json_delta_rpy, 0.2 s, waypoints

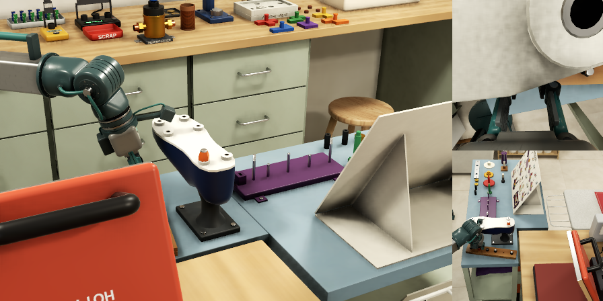R 595 -540 44, 30 -6 -95, -20 -98 0, 26. Base. Camera 215 -1620 667, 41 80 -44, 89 -46 1

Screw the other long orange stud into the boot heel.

{"arm": {"position": {"x": 0.1, "y": -0.3, "z": -5.9}}, "base": {"forward": -0.2, "left": 0.0, "turn_left": 0.0}}
